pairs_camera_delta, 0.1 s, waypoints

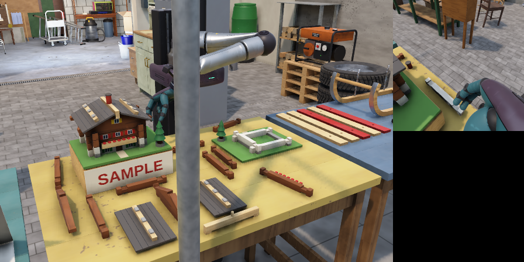R -161 -51 1409, -21 97 -13, -77 -8 63, 44, tips 15 17 124, 24 76 125, 6 76 125, -10 40 66, -22 40 59. Base. Camera 616, 0 -92 -38

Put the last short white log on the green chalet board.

position x=-80 y=+4 z=+8 rotation rx=-6.5 ry=+12.9 rz=+9.4 grip=-1 thumb thumb_x=+0 thumb_y=+0 thumb_z=+0 index index_x=+0 index_y=+0 index_z=+0 middle middle_x=+0 middle_y=+0 middle_z=+0 ring ring_x=+0 ring_y=+0 ring_z=+0 little little_x=+0 little_y=+0 little_z=+0 | base forward=-1 left=+0 turn_left=+0.0
